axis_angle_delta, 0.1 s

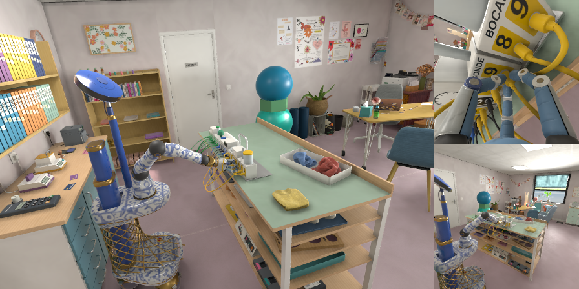R 700 -99 910, 89 8 -45, -45 3 -89, 10, tips 0 -9 144, 15 5 145, -11 9 145. Base. Camera 268 -1501 1660, 21 91 -36, 96 -25 -8

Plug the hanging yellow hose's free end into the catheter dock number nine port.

position: 0.5 0.3 -0.2; rotation: -1.00 -0.08 0.00 17.7; gripper: 2.0; thumb: 0.0 2.1 -1.4; index: -3.3 -1.5 -2.4; middle: 2.9 -1.9 -2.4
base: 0.0 0.0 0.0
